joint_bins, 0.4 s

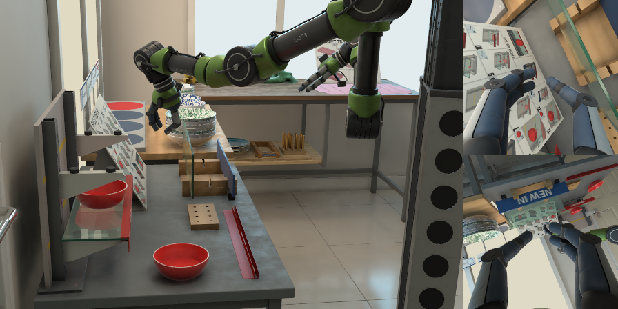R joints 87 -6 139 55 -107 -147, 275 -432 264, 64 55 -53, -46 83 31, 25, tips 0 -22 145, 12 21 146, -12 20 146. L joints -25 55 40 20 -112 7, 683 -139 163, 24 -39 -89, -92 21 -34, 16, tips 0 17 145, 12 -16 147, -12 -16 146. Torso joints 636. Base. Camera 130 1567 591, 19 -94 -28, -98 -20 2

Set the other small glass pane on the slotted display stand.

128 128 128 128 128 128 51 128 128 128 128 128 128 128 128 128 120 114 154 167 132 200 33 128 128 128 128 128 128 128 128 128 128 128 128 128
